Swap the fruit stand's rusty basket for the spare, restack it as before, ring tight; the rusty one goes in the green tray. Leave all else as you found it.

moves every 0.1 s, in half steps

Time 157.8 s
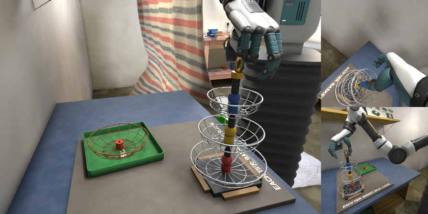C524 R547530368500600500538500408052t515512625i524580626m506579625r490540566l479539559e568530445

R453514521t500510500i500488500m500488500
R475506513t500510500i500487500m500488500
R493502508t500510500i500487500m500489500
Rt500510500i500493500m500495500
Rt500502500
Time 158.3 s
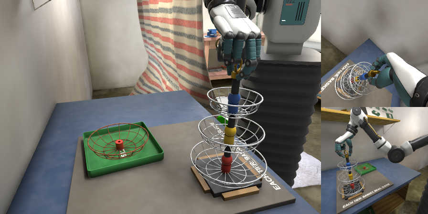C524 R541531369500600500538500408022t515526625i524563626m506564625r490540566l479539559e562531447

Rt501506499i499495499m500496499r500500499
R503498503t501514496i499491497m500492497r500500497l500501498
Rt502522493i498488496m500488495l501500497
Rm500492496r500500497l501500497
Rt502521493i498487496m500491497r500500497l501500497
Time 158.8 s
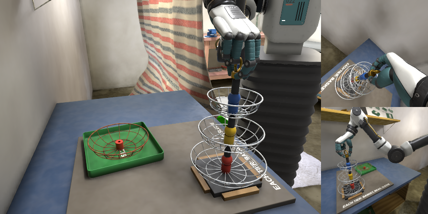C524 R541532369500600500538500408016t515529624i524561625m506559624r490540562l479539556e562531447

Rt501514496i499490497m500495499
Rr500500497l500500498
Rt501515496l500500498
Rr500501497
hold
Rr500501498l500501499
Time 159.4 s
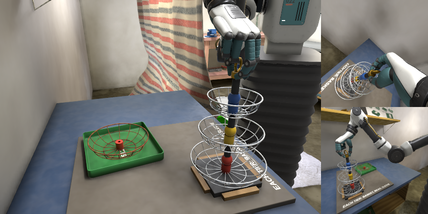C524 R541532369500600500538500408017t515528624i525561625m507559625r490541558l479539553e562531447

R505496504500504500500
R503496503500524500500
R503496503500548500500r499501499l500501499
R503496503500570500500
R503496503500584500500
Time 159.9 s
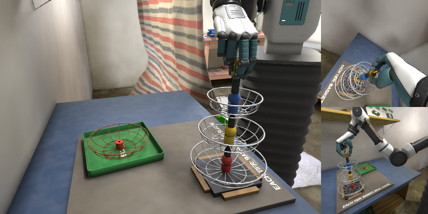C524 R541532370501600500504500400016t512528624i525560625m507559625r490542557l478541551e567534447

R503496503499590502500t505517495i497490497m499493496r500502499l500501499
R503496503501592503500t506520494m499491496
R503496503501592503500t507522493i497489496m499491495
R503496503502590501500
R503496503499588502500
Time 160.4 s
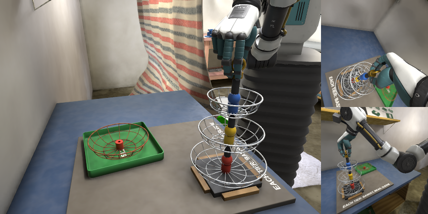C524 R541532370501600500433500426016t512529624i523560625m506558624r490543556l478542551e584535444

R503496503499580502500t508522493m500491496
R503496503501552503500
hold
R504496501
R504496501500502500500
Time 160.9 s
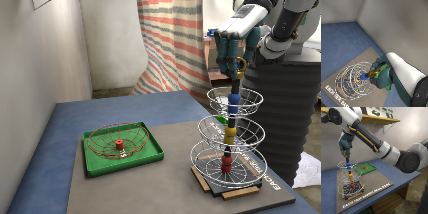C524 R541532370500600500414500449016t512528624i523559625m507559624r490543556l478542551e588532442

Rt510522492
R503498503500500500500
hold
R503498503
hold
Rt511522493i498489496
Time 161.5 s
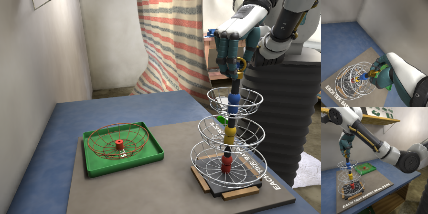C524 R541532370500600500414500449016t512529624i523559625m507559624r490543556l478542551e588532443

Rt510520494i498490497m499491496
Rt504509498i499495498m499496498
Rt499500500i500501500m500501500
Rt499498500i500502500m500503500
Rt500496500i500504500m501505500
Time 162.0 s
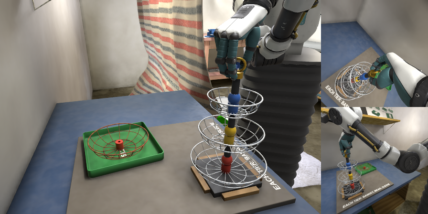C524 R541532370500600500414500449020t512526624i524562625m506560624r490543556l478542551e588532442

Rt502493500i500510500m500511500r500499502l500499501
Rr500498506l501498505
Rt502499500i500506500m500506501r500499504l501499504
Rt501500500i500503500m500503501r500498506l500500504
R503480503t501494500i500509500m500509500r500499505l500499504
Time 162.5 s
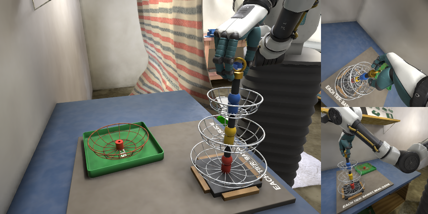C524 R541532370500600500414500449035t514521624i524572625m507571625r490541562l478540556e588532442

R503456503
R502436507l501499503
R496432511499498502500m500502500r500500501
R478446529496494507500
R456468551493488510500
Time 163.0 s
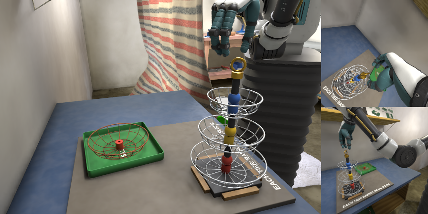C524 R538518373497600498415497447050t515515624i524579625m507579625r490541566l479539559e586526439

R437484570489482513500
R428488580489480515500
R434490573491482516500
R452492558494486513500
R474494534496492507500
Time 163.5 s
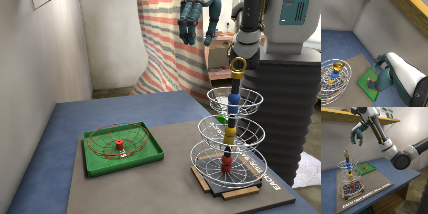C524 R521516389487599489425483436050t515515624i524579625m507579625r490541566l479539559e573537448

R493494515
hold
hold
hold
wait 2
R501500503
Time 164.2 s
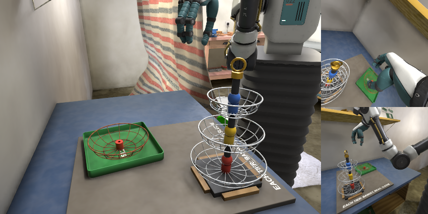C524 R521516390487599489425483436050t515515624i524580625m507579625r490541566l479539559e571538449

R501500503
hold
hold
hold
hold
